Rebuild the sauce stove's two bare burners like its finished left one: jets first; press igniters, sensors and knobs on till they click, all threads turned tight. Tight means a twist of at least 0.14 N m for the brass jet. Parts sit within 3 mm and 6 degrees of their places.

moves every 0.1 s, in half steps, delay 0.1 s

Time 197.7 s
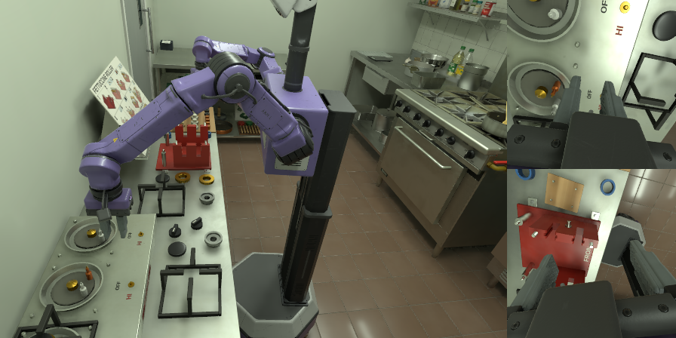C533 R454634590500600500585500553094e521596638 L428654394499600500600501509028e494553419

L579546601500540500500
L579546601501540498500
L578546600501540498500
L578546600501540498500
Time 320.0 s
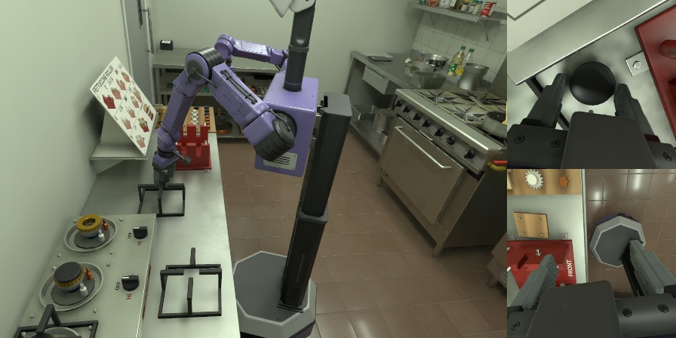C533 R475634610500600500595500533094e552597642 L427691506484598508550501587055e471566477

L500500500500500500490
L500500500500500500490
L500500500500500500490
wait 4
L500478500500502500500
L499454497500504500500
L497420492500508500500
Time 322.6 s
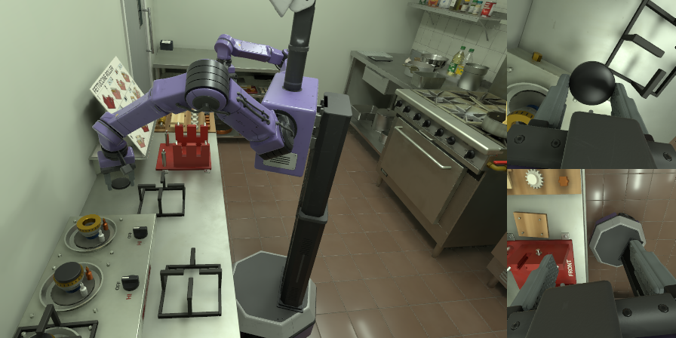C533 R475635610500600500595500533094e552597642 L409656445492598516590500543055e482560413

L463494366500534500500
L465498373499532502500
L469504385497530501500
L476512412497522501500
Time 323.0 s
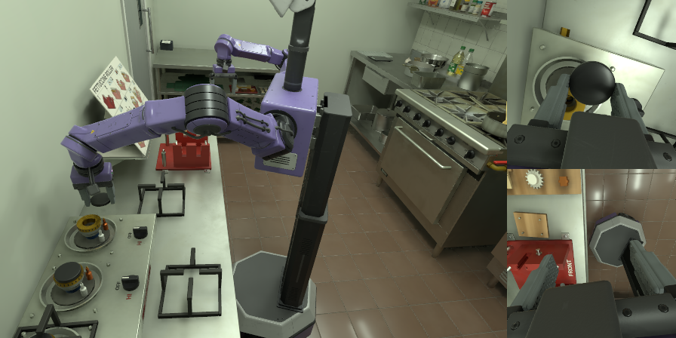C533 R475634610500600500595500533094e552597642 L402656423496598518597500525055e482569403

L482518440
L489516468
L494508487
hold
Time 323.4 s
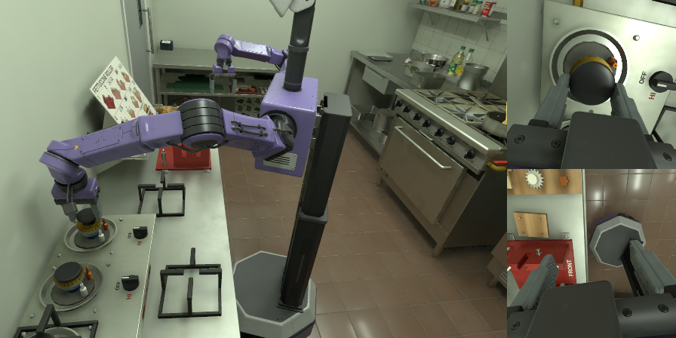C533 R475634610500600500595500533094e552597642 L399658410497599517599500516055e479575401

hold
L502504501
L503512499503500499500
L503522499
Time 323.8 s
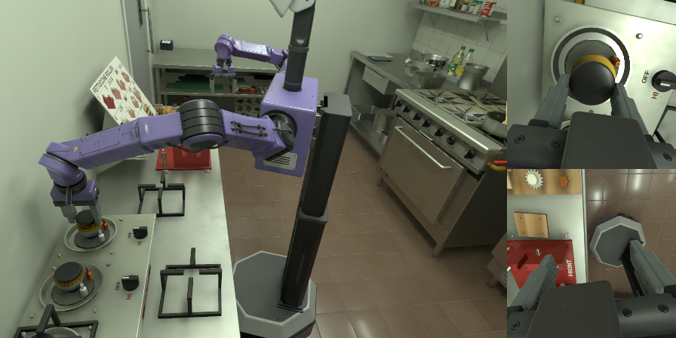C533 R475634610500600500595500533094e552597642 L399659410497599517599501516055e479575401

L502524501
L502518501
hold
hold
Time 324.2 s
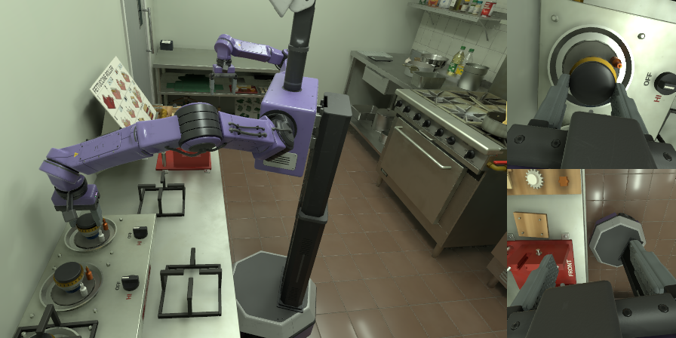C533 R475634610500600500595500533094e552597642 L399663410498598518599500516055e478577401

hold
L500502500500500500515
hold
hold
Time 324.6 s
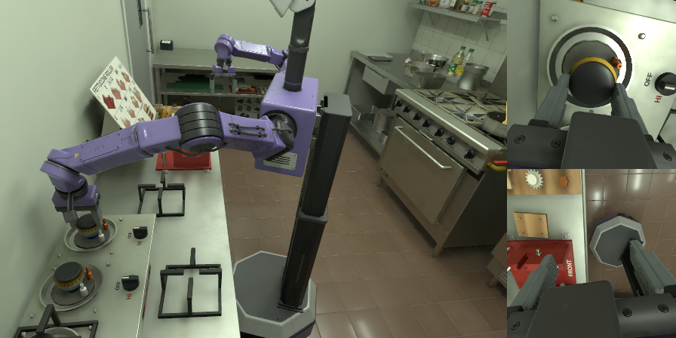C533 R475634610500600500595500533094e552597642 L399663410497598518599500516061e478577401

hold
hold
L502498501
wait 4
L499480497
L503460499498498499500
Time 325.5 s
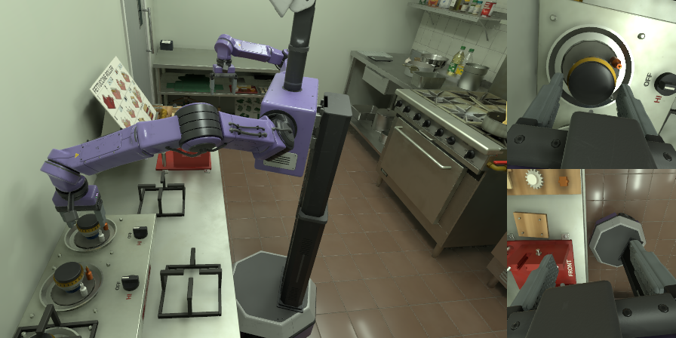C533 R475634610500600500595500533094e552597642 L399663410497598518599500516070e478577401

L514446520498494499500
L530450550496488499500
L541468578494476498500e529446513
L548490593493466495492
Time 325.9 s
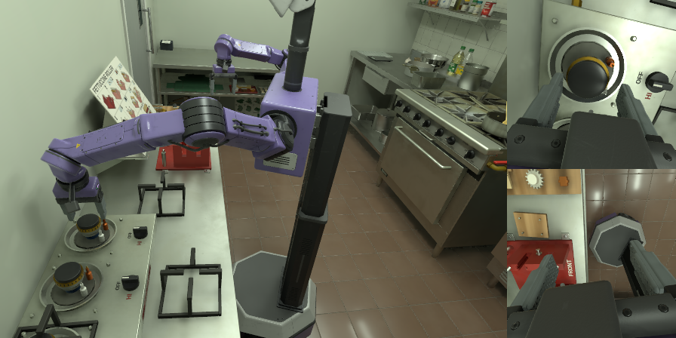C533 R475634610500600500595500533094e551597642 L402655414497599516598500520070e483570402

L555508604491458495500
L559516610492456493500
L564520618491456495500
L567522622493458495500
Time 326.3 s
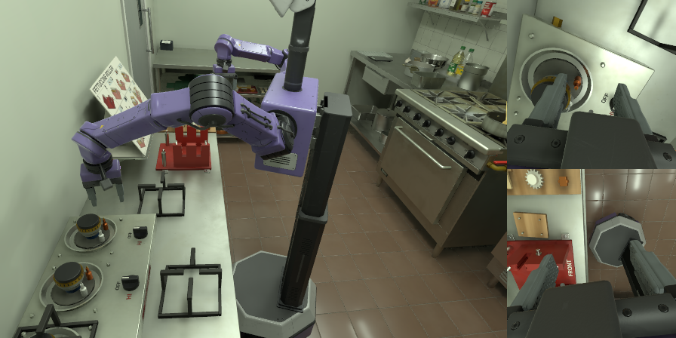C533 R475634610500600500595500533094e551597641 L411656431496599511591499542062e484559410

L567522624493460495500
L567522622494460493500
L564524618494458493500
L562526613494458493500e488470605
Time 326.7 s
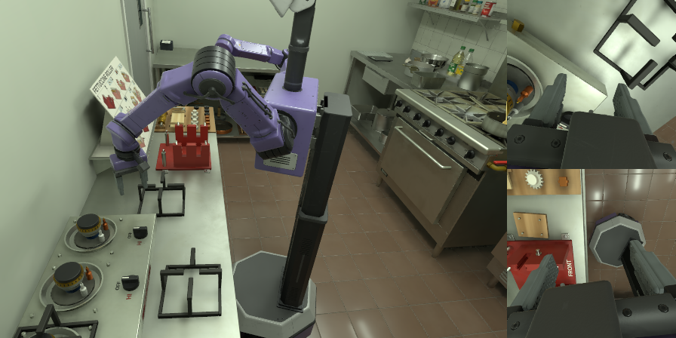C533 R476634610500600500595500533094e551597641 L421659449497600506580499560062e484552422

L555528602494460493500e488480598
L549530591495468496500e488490588
L538532570497478497500
L528534549499488497500
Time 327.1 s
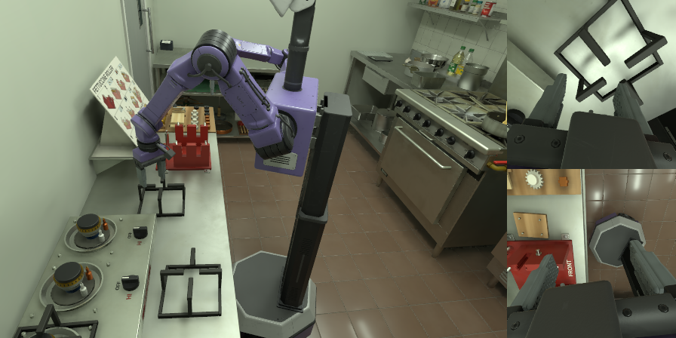C533 R475634610500600500595500533094e551596642 L430664467499600501564500577062e482548440

L515524527
hold
hold
L500500500500500500500
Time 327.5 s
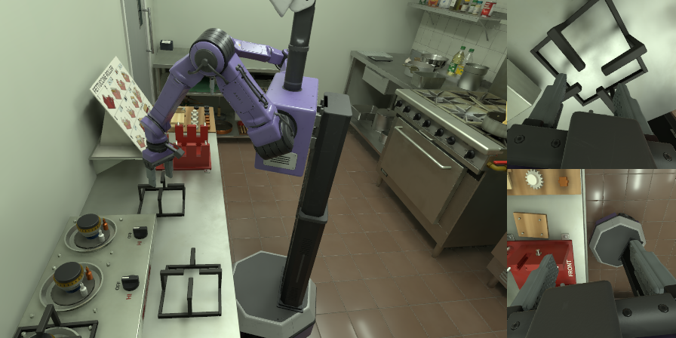C533 R475635610500600500595500533094e552597642 L434668473500600500560500580062e480548446

hold
hold
L500514500
L498528499500498500500
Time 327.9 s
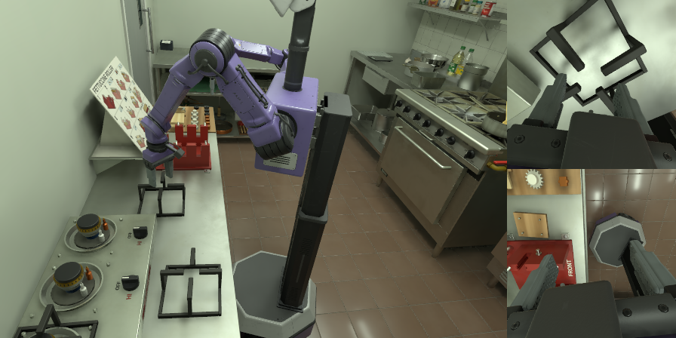C533 R476634610500600500595500533094e552597642 L434668473500600500560500580062e480548446

L499538497
L498536499
L500524500
hold
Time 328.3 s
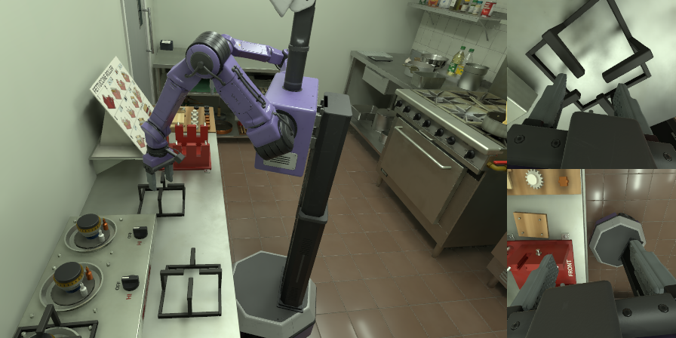C533 R475634610500600500595500533094e552597642 L434673473500600500559500581062e477551448

hold
hold
L500500500500500500460
L500502500500500500460
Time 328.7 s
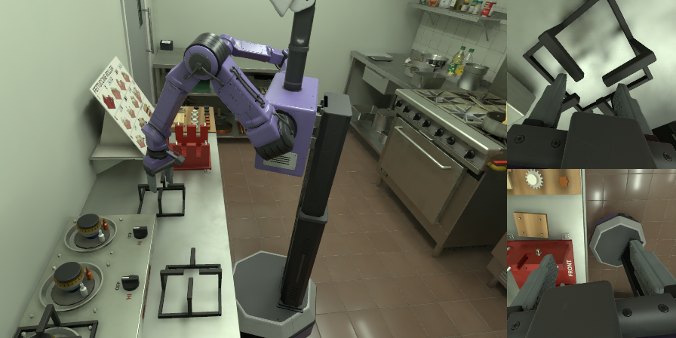C533 R476634610500600500595500533094e552597642 L434675473500600500559500581062e476552449

L500500500500500500460
L500500500500500500490
L500500500500500500490
L500500500500500500490
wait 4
L500480500
L499456497
L496418494
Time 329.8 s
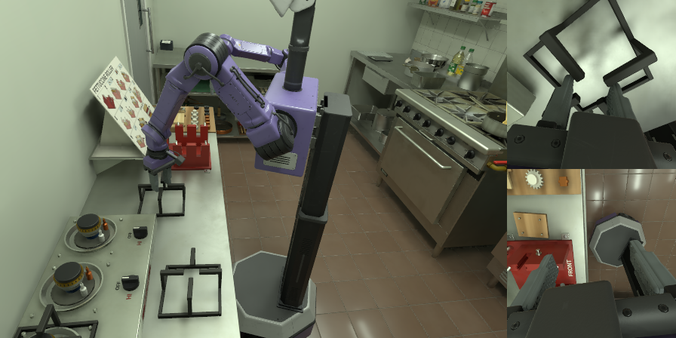C533 R475635610500600500595500533094e552597642 L434674473500600500559500581044e477551448

L492388486499500502500
L484370468
L474370450
L459384427
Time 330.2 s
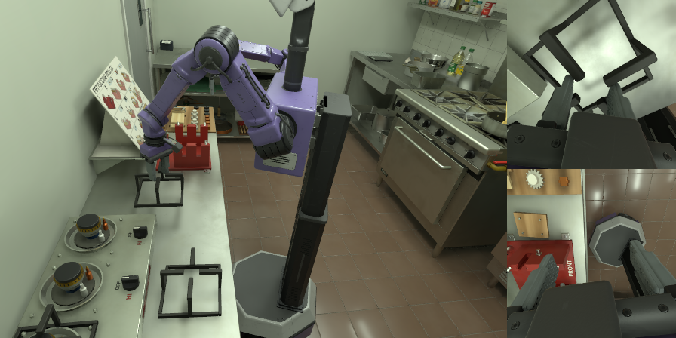C533 R475634610500600500595500533094e552597642 L432657470500600500559500581044e488544441

L447406409
L438430393
L433448383e496520438
L433462378e486528441
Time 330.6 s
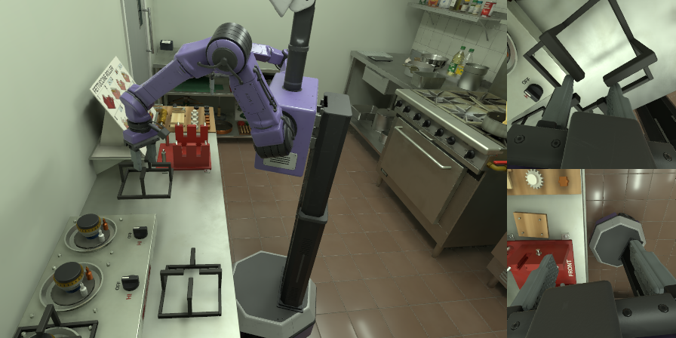C533 R475634610500600500595500533094e552597642 L425643458500600500559500581044e491543433

L433472376e478532445
L432478376e473536451
L432484376499498502500e468540456
L432498376
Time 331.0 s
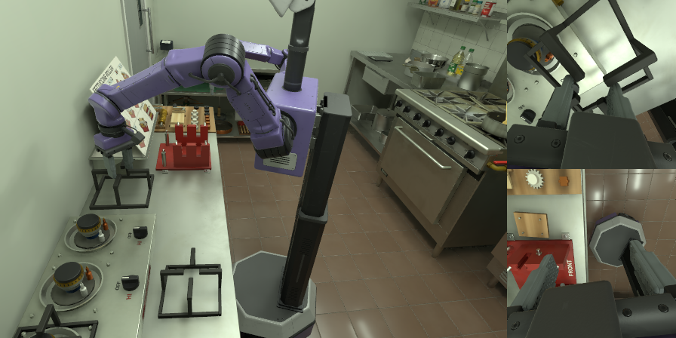C533 R475634610500600500595500533094e552597642 L412638435500600500559500581044e487550422

L436516382
L445544398
L458568420
L474572450
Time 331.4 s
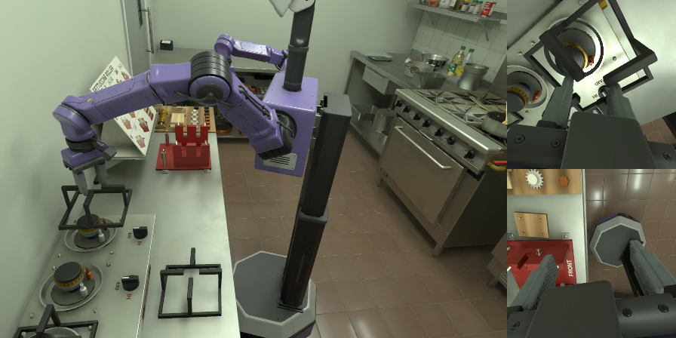C533 R475634610500600500595500533094e552597642 L401642416500600500558500581044e479559417

L488560476
L496534494
hold
hold
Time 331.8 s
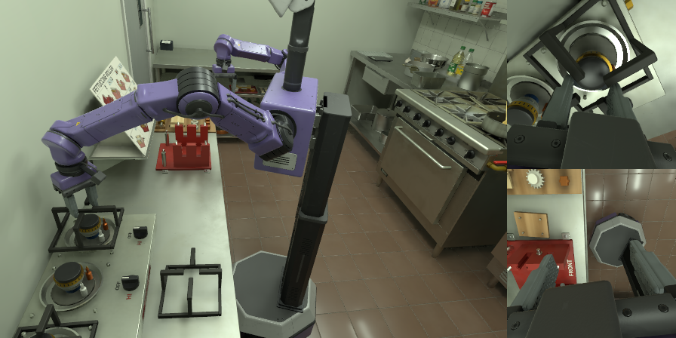C533 R475634610500600500595500533094e552597642 L398653411500600500558500581044e475564416

hold
L502494501
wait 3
L503492503
hold
hold
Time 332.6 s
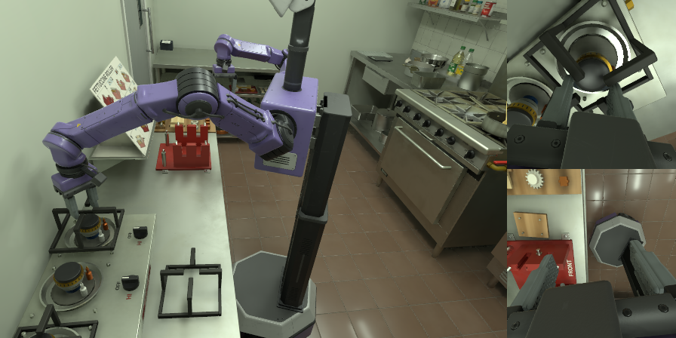C533 R475634610500600500595500533094e552597642 L399653411500600500558500581044e475564416

hold
L504500501
L504506501
L504512501
L502514501
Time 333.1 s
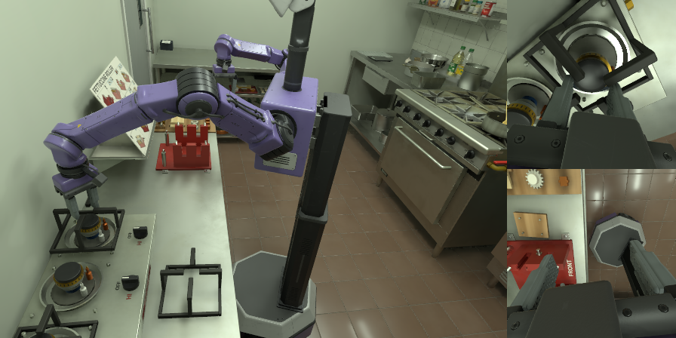C533 R475634610500600500595500533094e552597642 L399654412500600500558500581044e475564416

L502514501
L502514501
L502514501
L504514501
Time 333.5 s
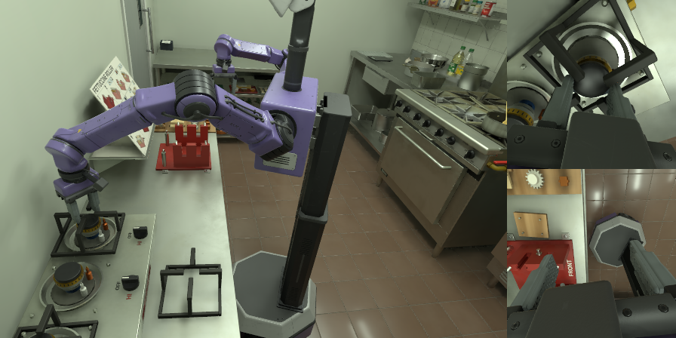C533 R475634610500600500595500533094e552597642 L399658411500600500558500581044e474565416

hold
hold
L502496501
hold
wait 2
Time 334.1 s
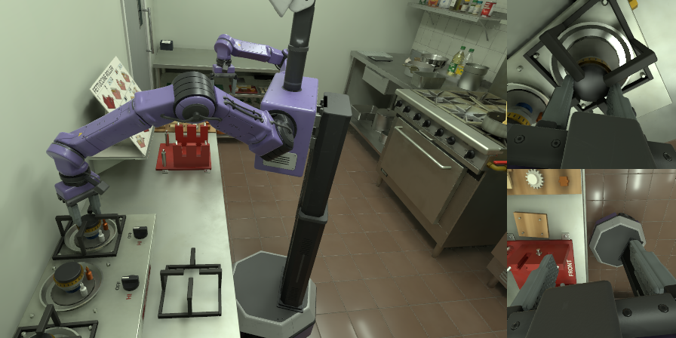C533 R475634610500600500595500533094e552597642 L399660412500600500558500581044e474566415

hold
hold
L499496502
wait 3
L502500501498500499518
hold
hold
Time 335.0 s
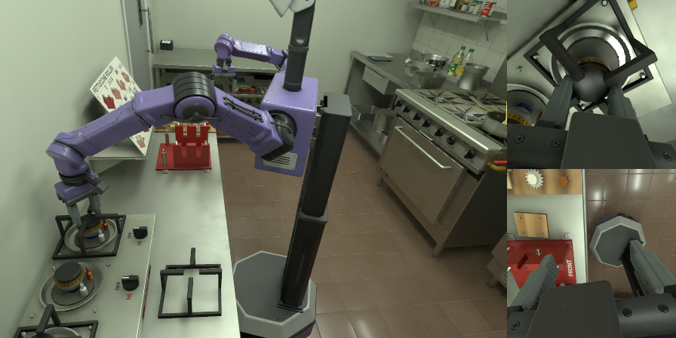C533 R475634610500600500595500533094e552597642 L399660412500600500558500581062e473566416

L500502500500500500500
hold
hold
L501500498
